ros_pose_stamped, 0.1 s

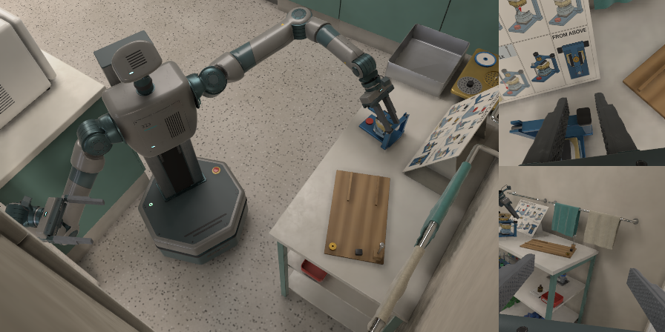R 391 -350 298, 56 82 -8, 83 -56 3, 128. L 537 759 165, 64 15 -76, 23 -97 0, 37. Base. Camera 1214 -120 1551, -49 20 -85, 49 87 -8
right_pose: {position: {x: 0.3915, y: -0.3499, z: 0.2976}, orientation: {x: -0.645, y: -0.354, z: -0.604, w: 0.307}}
right_gripper: {position: 0.1280}
left_pose: {position: {x: 0.5370, y: 0.7588, z: 0.1654}, orientation: {x: -0.931, y: -0.111, z: -0.346, w: 0.040}}
left_gripper: {position: 0.0368}
base: {forward: 0.0000, left: 0.0000, turn_left: 0.000}

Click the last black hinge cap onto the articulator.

right_pose: {position: {x: 0.3915, y: -0.3501, z: 0.2975}, orientation: {x: -0.645, y: -0.354, z: -0.604, w: 0.307}}
left_pose: {position: {x: 0.5604, y: 0.7556, z: 0.2022}, orientation: {x: -0.930, y: -0.125, z: -0.343, w: 0.044}}
base: {forward: -0.0001, left: 0.0000, turn_left: 0.000}
